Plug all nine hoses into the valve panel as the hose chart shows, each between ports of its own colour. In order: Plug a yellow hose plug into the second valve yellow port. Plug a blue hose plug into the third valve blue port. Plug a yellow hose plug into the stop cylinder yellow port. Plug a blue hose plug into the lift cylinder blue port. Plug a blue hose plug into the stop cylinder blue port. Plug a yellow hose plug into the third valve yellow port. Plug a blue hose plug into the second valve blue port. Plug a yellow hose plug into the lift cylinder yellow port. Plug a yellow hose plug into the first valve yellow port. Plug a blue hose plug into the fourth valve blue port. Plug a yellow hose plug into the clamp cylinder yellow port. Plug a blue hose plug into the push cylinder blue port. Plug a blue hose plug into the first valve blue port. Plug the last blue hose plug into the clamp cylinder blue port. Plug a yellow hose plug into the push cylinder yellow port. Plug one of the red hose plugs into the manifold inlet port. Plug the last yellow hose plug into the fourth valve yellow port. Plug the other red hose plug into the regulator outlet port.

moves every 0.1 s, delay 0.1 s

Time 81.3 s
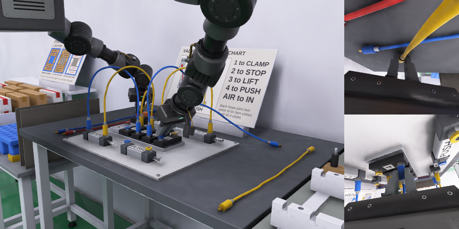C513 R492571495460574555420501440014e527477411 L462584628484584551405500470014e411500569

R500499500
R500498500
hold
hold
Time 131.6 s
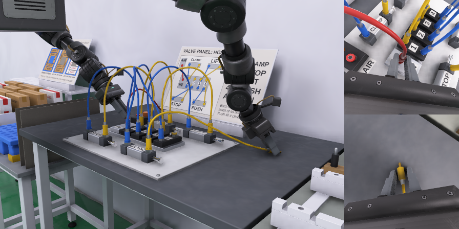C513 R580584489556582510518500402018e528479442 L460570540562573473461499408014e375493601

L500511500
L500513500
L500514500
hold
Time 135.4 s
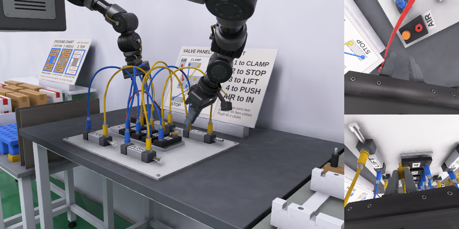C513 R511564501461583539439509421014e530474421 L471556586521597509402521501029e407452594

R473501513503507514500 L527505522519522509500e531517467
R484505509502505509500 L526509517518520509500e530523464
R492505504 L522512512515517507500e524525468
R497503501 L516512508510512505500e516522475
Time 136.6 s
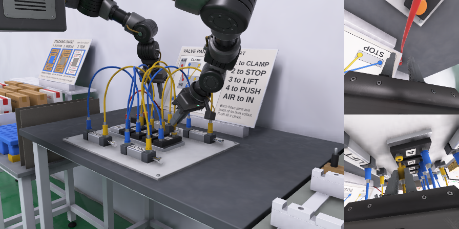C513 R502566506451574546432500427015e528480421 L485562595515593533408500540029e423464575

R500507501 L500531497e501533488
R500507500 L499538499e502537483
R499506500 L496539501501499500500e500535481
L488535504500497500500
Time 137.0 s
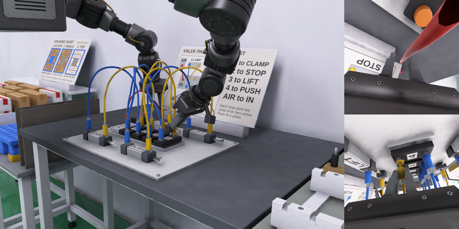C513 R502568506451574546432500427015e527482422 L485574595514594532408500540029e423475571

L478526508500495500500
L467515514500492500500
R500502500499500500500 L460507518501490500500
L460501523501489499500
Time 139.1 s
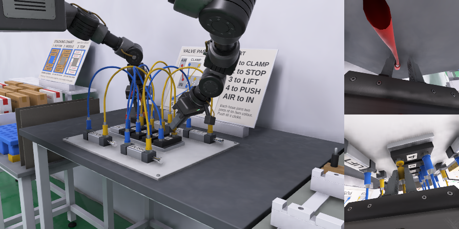C513 R502569506451574546432500427014e527482422 L464583625504590544400500509029e413486577

R500511500 L502500515510503499500
R500511500 L504500520513503499500
R500512500 L505503523511503499500
R500513500 L506504522507502499500e508523472
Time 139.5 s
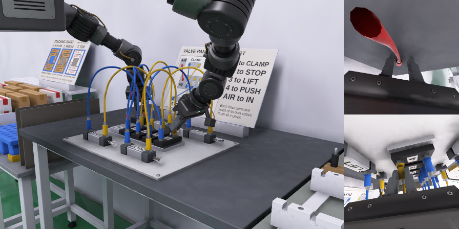C513 R502570506450574546432500427014e527483423 L465583630507584553401500513029e413488576

L509504516504503498500e504519478
L505504512502501499500e499511491
R500507500 L498504510501499501500
R500504500 L494504508
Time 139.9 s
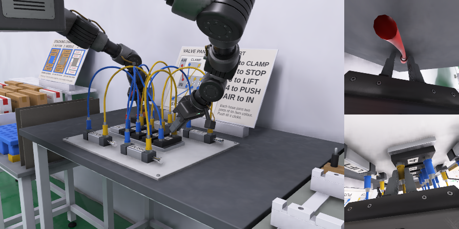C513 R502571506450573546432500427014e527484423 L468583635511580559401501516029e415494568

R500501500
R500499500
R500498500
hold
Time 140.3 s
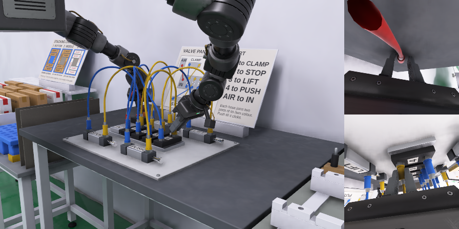C513 R502571506451574546432500427014e527484423 L466585638508580559401499514029e414495569

hold
R500498501500500500514 L499499500500500500470
hold
hold
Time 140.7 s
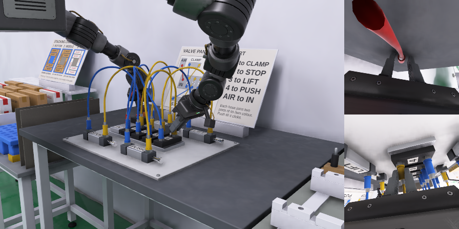C513 R502571506451574545432499427019e527484423 L466584638508580559401499514024e414495569

hold
R500499499
R503496496
R508490492
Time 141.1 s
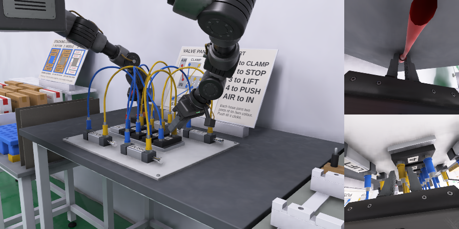C513 R502571506451574545432499427028e527483423 L466584638508580559401499514014e414495569

R518483484
R529479475
R541479465500499501500
R548482458
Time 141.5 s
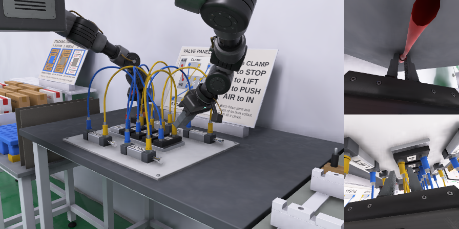C513 R508565501451574545432500427028e528479418 L466584638508580559401499514014e414495569

R552484454499499502500
R551484453
R550484454500500500500
R545485456500501499500
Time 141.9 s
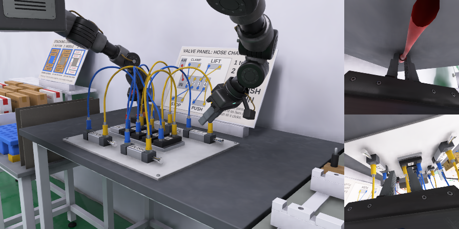C513 R527559484449574545433498426028e529471410 L466584637508580559401499514014e414495569

R534488465500501499500
R523491476500501499500
R512496488
hold
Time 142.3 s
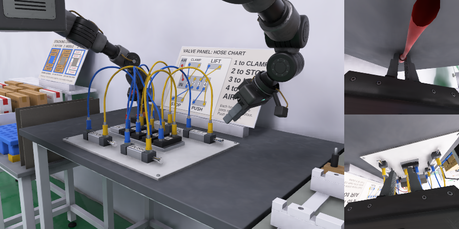C513 R541554470451574546432499427028e529466408 L466584637508580559401499514014e414495569

hold
hold
hold
L503494499499500498500e496495511
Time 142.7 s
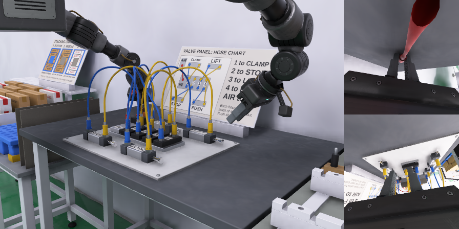C513 R542553468451574546431500427028e529466408 L466584638508580559401499514014e414495569

Re501496500 L501490497498499498500
L497486490494496498500
L496484482490493495500
L498483473486490492500
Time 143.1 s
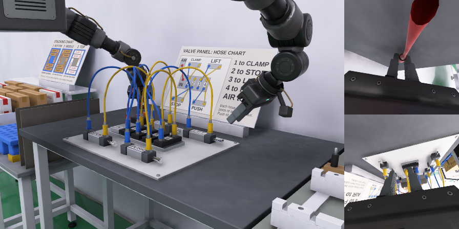C513 R542553469451574546432500427028e529465408 L467581635509582556401503511014e411491577

L498487466482487489500
L499490459479486488500
L499490458478485487500
L499489456477484487500
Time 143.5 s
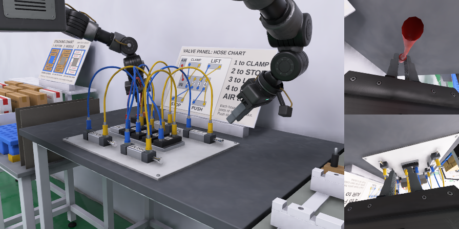C513 R542553469451574546432500427028e529465408 L466576622513592538402517493014e402486589

L499489456476484487500
L500489455475484488500
L501489456475484488500
L501490456475484489500
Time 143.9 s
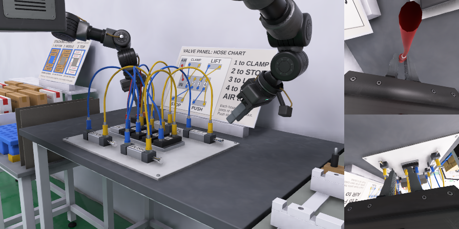C513 R542553469451574546432500427028e529465408 L465572605523596512410526465014e391488596

L502490456475484489500
L503489457475484489500
L503489457474483489500e473520500
L503489458474484490500
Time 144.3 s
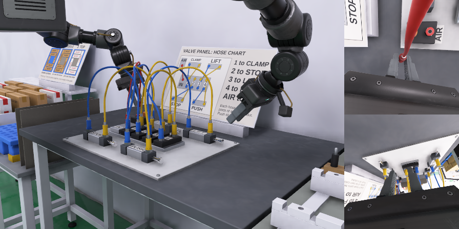C513 R542553469451574546431500427028e529465408 L466568589536592488424522439014e381494597

L504490458475485490500
L504493462477486491500
L503497467479487492500
L502501478485491495500
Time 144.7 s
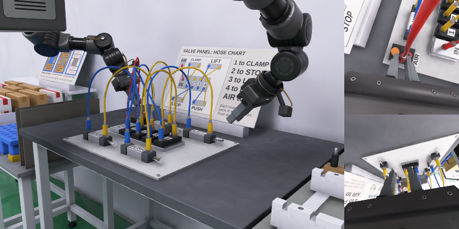C513 R542553469451574546431500427028e529465408 L467565573551580469440508421014e371503596

L501504486491495497500
L501503494496498498500
hold
hold
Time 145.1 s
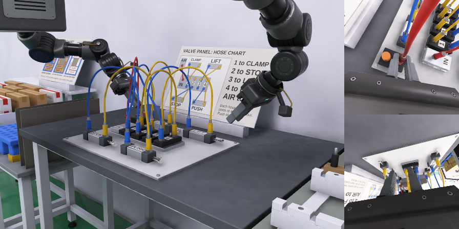C513 R542553469451574546431500427028e529465408 L467566568556574464445500416014e367509592

hold
L499504500
L499507500
L499508500
L500507500
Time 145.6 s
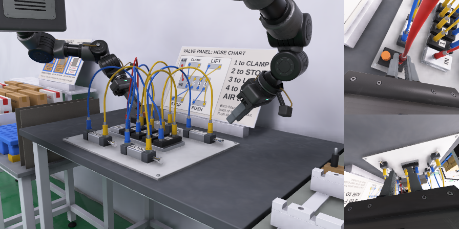C513 R542553469451574546431500427028e529465408 L467567568556574464445500416014e367509592

L500507500
L500506500
L499504500
hold
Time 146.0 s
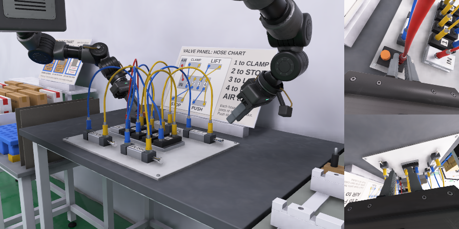C513 R542553469451574546431500427028e529465408 L467569568556574463445500416014e367510591

hold
hold
L500505500
L500509500
L500512500
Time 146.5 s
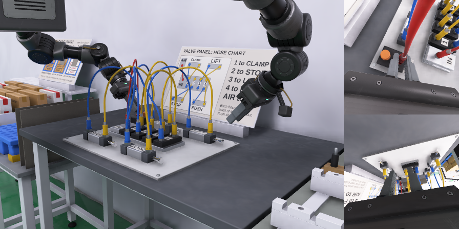C513 R542553468451574546431500427028e529465408 L467570568557574463445501416014e367510591

L500512500
L500513500
L500513500
L500512500
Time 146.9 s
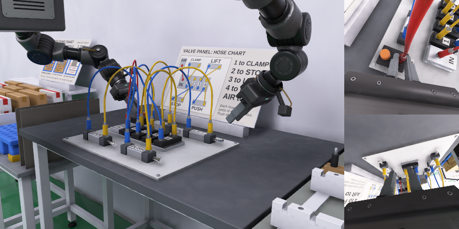C513 R542553468451574546432500427028e529465408 L467571568557573463445501416014e367511590

L499509500
L499506500
L499503500
L499500500
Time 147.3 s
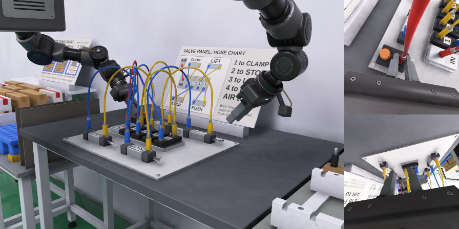C513 R542553468451574546431500427028e529465408 L467572568557573463445501416014e367511590

L500499500
L500498500
hold
hold
L499498500500500500515
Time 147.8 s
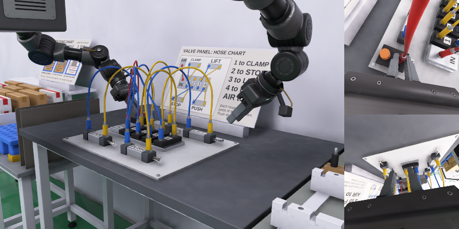C513 R542553469451574546431500427028e529465408 L467572568556574464445500416014e367511590

hold
hold
hold
hold
L497497502
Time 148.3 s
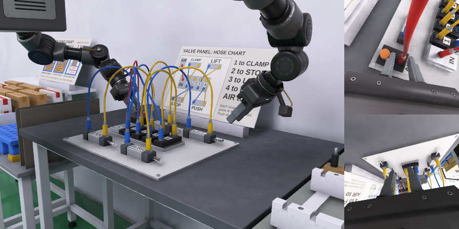C513 R542553468451574546431500427028e529465408 L467571568556574464445500416029e367511591

L492491505
L482483511
L473477516
L462475524
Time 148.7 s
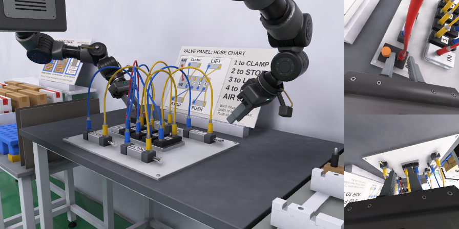C513 R542554469451574546432499427028e529465408 L464568570556574464445500416029e364510593

L455476528
L452478530
L454479528
L464483523
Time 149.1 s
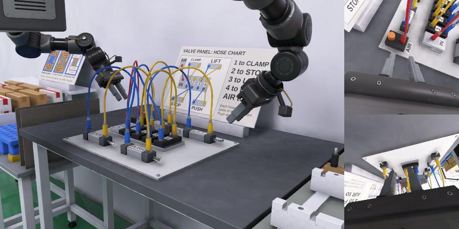C513 R542553469451574546432500427028e529465408 L448559580556574464446501416029e349504599

L476489515
L488495507
L495498503
hold
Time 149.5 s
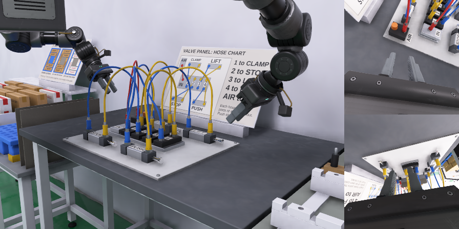C513 R542553469451574546431500427028e529465408 L438554587556574464446501416029e339499602

hold
L500500500
hold
hold
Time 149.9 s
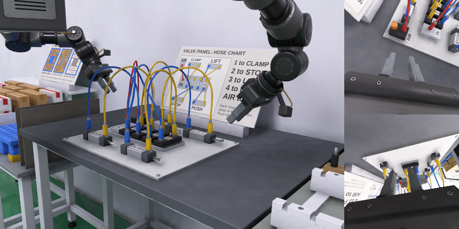C513 R542553469451574546431500427028e529465408 L438554587556574464445500416029e338499602

hold
hold
hold
hold
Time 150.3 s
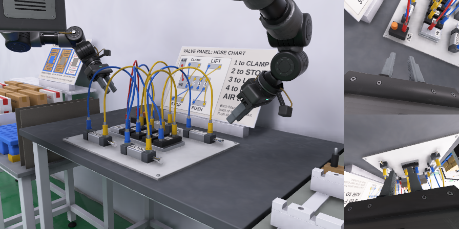C513 R542553469451574546431500427028e529465408 L438554587556574464445500416029e338499602

done
